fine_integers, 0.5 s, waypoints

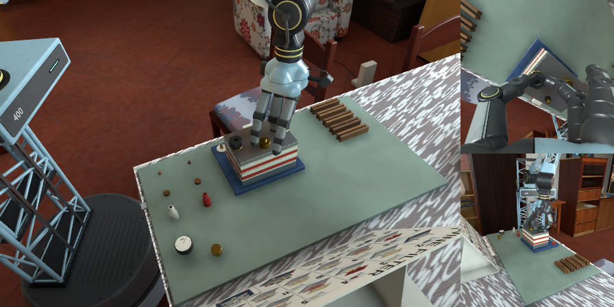R 786 12 159, -4 -8 -100, -49 -87 9, 24, tips 0 -25 175, 30 100 175, 0 22 177, -30 94 176. Base. Camera 719 -607 709, -9 68 -73, 100 3 -9
78620,1231,15884,29526,-7689,-350,2401,0,-2525,17498,3034,9978,17473,0,2206,17731,-3034,9417,17591,0,0,0

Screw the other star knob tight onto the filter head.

78613,1221,15962,24896,-17872,-816,896,0,-180,16550,3034,9948,17489,0,-1350,15981,-3034,9423,17585,-9,1,0
